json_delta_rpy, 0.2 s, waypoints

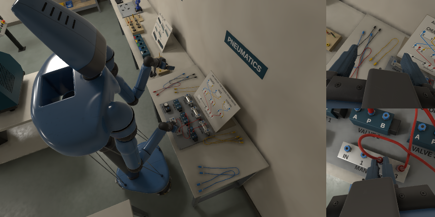R 399 0 864, 51 28 -81, 49 -87 1, 11. L 502 370 1179, 72 26 -64, 34 -94 0, 94. Base. Camera 175 -661 2134, 12 56 -82, 93 -34 -10

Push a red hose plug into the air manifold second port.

{"right": {"position": {"x": 0.0, "y": 0.0, "z": -14.0}, "rotation": {"roll": -0.4, "pitch": 0.9, "yaw": 0.5}, "grip": 0.00}, "left": {"position": {"x": 1.9, "y": 0.5, "z": -1.9}, "rotation": {"roll": 0.0, "pitch": 0.1, "yaw": 0.0}}, "base": {"forward": -0.1, "left": 0.7, "turn_left": 0.0}}
